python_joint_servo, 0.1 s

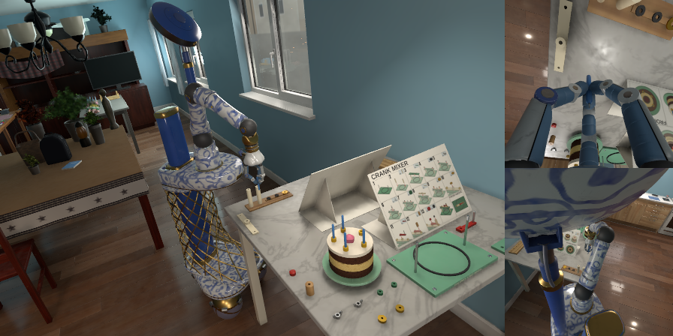R joints 50 30 36 98 -20 58 -48, 491 -184 209, 0 1 -100, 77 64 1, 3, tips 0 -10 146, 9 5 146, -8 4 146. Torso joints 584. Base. Camera 1231 -1285 876, -52 75 -41, 85 50 -16
arm.servo_j([0.879, 0.525, 0.629, 1.712, -0.345, 1.017, -0.830])
arm.gripper.move(0.003)
arm.move_thumb(0.000, -0.010, 0.146)
arm.move_index(0.009, 0.005, 0.146)
arm.move_middle(-0.008, 0.004, 0.146)
torso.move(0.584)
base.move(0.000, 0.000, 0.000)

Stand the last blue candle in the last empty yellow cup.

arm.gripper.move(0.000)
arm.move_thumb(0.000, -0.001, 0.141)
arm.move_index(-0.001, -0.001, 0.141)
arm.move_middle(0.001, -0.001, 0.141)
base.move(-0.012, -0.044, 0.067)
